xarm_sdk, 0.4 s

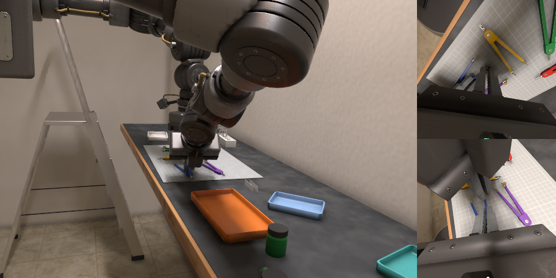R 473 -79 18, 26 70 -67, 94 -35 0, 5. L 490 -34 25, 0 0 -100, 93 36 0, 7. Base. Camera 105 -786 257, 50 84 -21, 87 -50 6
right.set_servo_cartesian([473.1, -78.6, 18.5, 179.6, -48.1, 70.0])
right.set_gripper_position(36)
left.set_servo_cartesian([490.1, -34.3, 24.9, -179.7, 0.2, 111.2])
left.set_gripper_position(53)
base.move(0.0, 0.0, 0.0)

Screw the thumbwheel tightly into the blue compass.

right.set_servo_cartesian([473.2, -78.4, 18.3, 179.6, -48.0, 70.1])
right.set_gripper_position(4)
left.set_servo_cartesian([490.3, -34.4, 24.7, -179.9, -0.2, 53.5])
left.set_gripper_position(0)
